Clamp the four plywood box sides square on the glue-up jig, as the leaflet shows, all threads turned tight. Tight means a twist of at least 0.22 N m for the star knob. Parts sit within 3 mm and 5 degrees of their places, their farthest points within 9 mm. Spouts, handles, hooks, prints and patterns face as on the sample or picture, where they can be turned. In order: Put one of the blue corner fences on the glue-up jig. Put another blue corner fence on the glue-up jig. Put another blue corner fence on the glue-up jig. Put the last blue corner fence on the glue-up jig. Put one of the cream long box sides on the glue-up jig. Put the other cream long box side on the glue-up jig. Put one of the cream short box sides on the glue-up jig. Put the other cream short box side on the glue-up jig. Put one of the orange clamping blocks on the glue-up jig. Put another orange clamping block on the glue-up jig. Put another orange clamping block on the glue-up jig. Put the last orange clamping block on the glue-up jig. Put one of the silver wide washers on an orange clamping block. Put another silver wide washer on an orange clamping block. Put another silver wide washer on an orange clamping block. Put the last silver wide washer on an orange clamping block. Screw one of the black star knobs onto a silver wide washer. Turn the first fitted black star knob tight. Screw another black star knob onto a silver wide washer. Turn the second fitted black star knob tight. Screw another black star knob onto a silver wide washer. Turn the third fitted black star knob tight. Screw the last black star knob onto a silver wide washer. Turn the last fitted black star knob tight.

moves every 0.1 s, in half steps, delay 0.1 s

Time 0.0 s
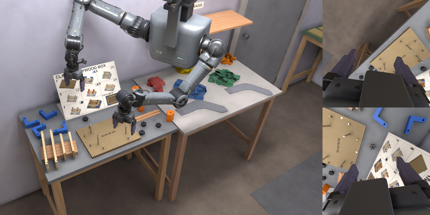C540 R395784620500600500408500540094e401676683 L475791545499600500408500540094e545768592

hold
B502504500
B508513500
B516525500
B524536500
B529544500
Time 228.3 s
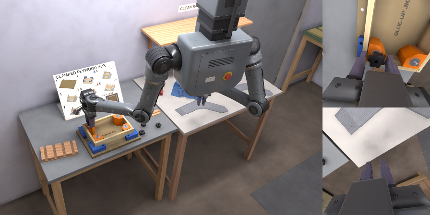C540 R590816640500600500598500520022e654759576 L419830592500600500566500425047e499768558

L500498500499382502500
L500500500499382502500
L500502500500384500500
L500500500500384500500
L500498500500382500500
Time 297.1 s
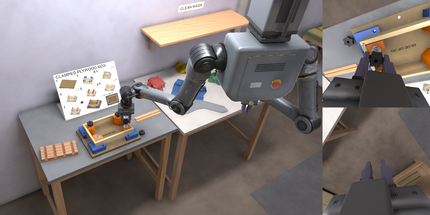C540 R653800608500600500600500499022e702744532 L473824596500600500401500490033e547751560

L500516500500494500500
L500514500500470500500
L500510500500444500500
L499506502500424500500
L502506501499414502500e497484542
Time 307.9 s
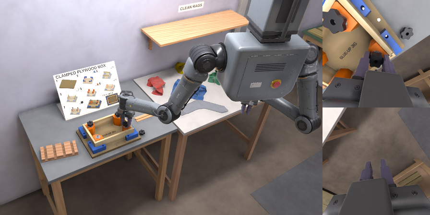C540 R653800608500600500600500499022e702744532 L473830596500600500585500447033e527748538

L498500499500618500500
L498500499500620500500
L498500499500618500500e447468486
L500500500500618500500
L500500500500610500514
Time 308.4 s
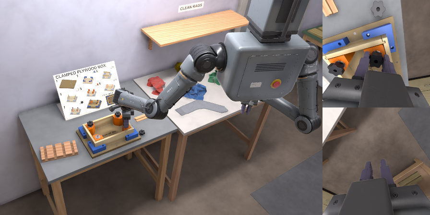C540 R653800608500600500600500499022e702744532 L473830596500600500500500400033e514741534

L498500499500568500500
L500500500500522500500
hold
hold
hold
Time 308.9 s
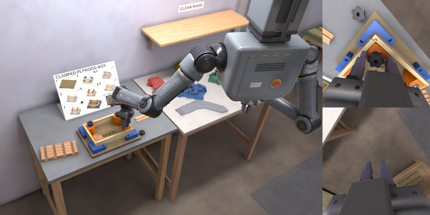C540 R653800608500600500600500499022e702744532 L473830596500600500459500409047e507737533

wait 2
L499500502500450500500e524518502
L499500502500402500500
L503502500500384500500
L499500502499382502500e555534511
L498500499500382500500
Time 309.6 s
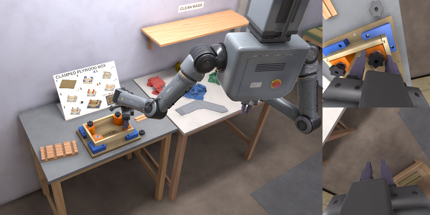C540 R653800608500600500600500499022e702744532 L473830596500600500517500401047e514742534

L500500500500384500500
L497500500499384502500
L499500502499384502500
L502500501500382500500
L500500500500384500500
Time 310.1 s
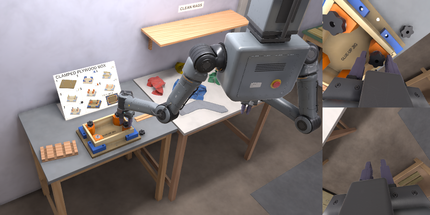C540 R653800608500600500600500499022e702744532 L473830596500600500596500473047e530749539

L500500500499384502500
L500500500499384502500
L500500500502384501500
L500500500502384501500
L498500499499384502500
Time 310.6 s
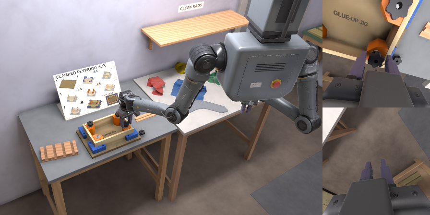C540 R653800608500600500600500499022e702744532 L473830596500600501566499575047e542753544

L498500499497384500500
L500500500500384500500
L500500500500384500500
L500500500500384500500
L497498500499384502500
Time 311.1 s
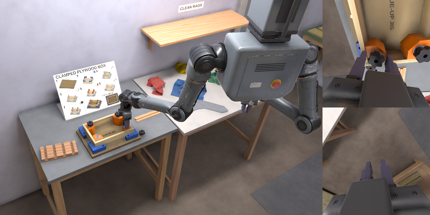C540 R653800608500600500600500499022e702744532 L473830596501600500451500587047e548753551

L500500500499382502500
L500500500500382500500
L500500500500384500500
L500500500498384499500
L500500500498384499500
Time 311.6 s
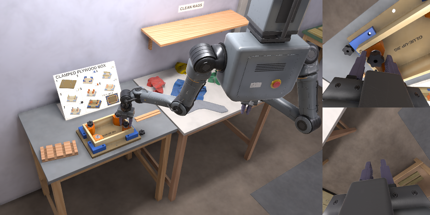C540 R653800608500600500600500499022e702744532 L473830596500600501400500493047e548750563

L500500500499384502500
L500500500499384502500e496476556
L502500501498392499460
L500500500498434499460
L500500500500478500460
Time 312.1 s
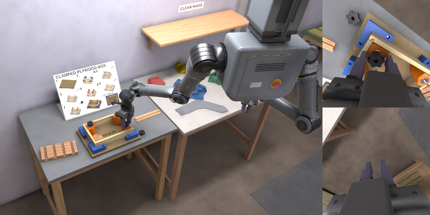C540 R653800608500600500600500499022e702744532 L473830596500600500456500410047e547744577

L501500496500498500460
L501500498500502500467
hold
hold
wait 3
L500500500500550500500
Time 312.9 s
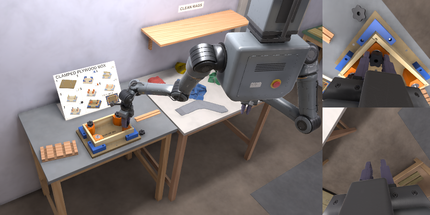C540 R653800608500600500600500499022e702744532 L473830596500600500460500409033e547744577

L500500500500600500500
L498500499500618500500e506530435
L498500499499620502500
L498500499499620502500
L498500499500620500500
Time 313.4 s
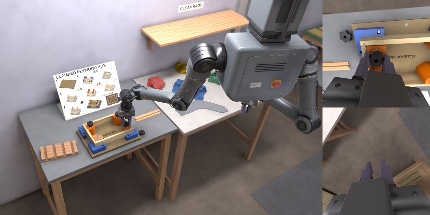C540 R653800608500600500600500499022e702744532 L473830596500600500403500477033e548749565

L498500499499622502500
L498500499499620502500
L498500499499620502500
L498500499500620500500
L498500499500620500500
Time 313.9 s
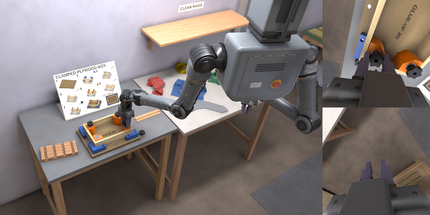C540 R653800608500600500600500499022e702744532 L473830596500600500446500584033e547753551

L497500500502620501500
L497500500502620501500
L497500500502620501500
L497500500502622501500
L497500500502620501500e468494476
